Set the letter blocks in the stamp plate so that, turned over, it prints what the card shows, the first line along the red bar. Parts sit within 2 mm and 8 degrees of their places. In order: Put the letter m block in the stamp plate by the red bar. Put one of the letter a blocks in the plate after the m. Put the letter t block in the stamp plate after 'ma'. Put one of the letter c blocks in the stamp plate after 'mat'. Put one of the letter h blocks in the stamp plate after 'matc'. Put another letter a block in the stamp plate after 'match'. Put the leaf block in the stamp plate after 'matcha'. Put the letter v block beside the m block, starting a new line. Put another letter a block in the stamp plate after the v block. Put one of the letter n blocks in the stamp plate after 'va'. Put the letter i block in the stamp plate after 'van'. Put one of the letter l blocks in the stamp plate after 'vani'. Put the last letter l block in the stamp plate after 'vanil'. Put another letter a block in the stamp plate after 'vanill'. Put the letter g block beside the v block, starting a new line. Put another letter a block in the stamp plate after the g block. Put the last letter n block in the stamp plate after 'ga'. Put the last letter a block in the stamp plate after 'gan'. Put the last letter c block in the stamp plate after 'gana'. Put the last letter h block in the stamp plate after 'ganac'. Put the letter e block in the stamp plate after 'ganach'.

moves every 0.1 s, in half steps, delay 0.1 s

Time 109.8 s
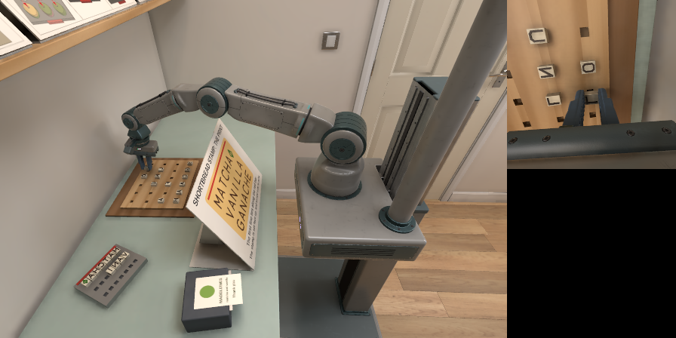C539 R384666459489599503401489505019e470578432

R505472414500508498500
R507480396500510498500
R506486386500510498500e501456440
R508488383500510498500e503462440
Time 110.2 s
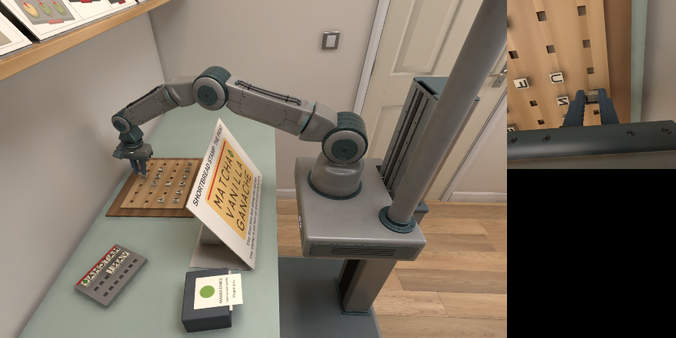C539 R385661441490599504401490511019e470567420

R508490383500512498500
R508494379500512498500
R506494380500510498500
R508496381498510498500
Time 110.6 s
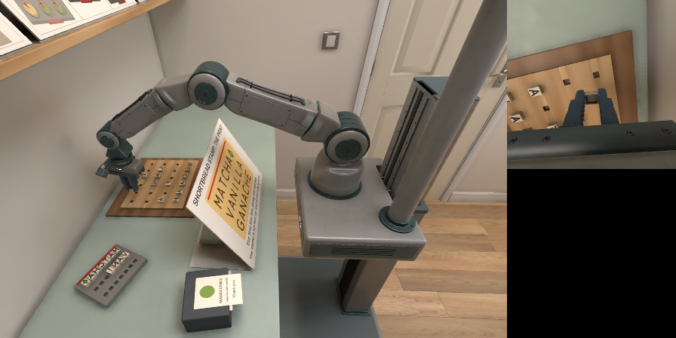C539 R386659415492600504402491519019e470562405

R508498381498510498500
R506500382500510498500
R506502382500510498500
R508504381498510498500
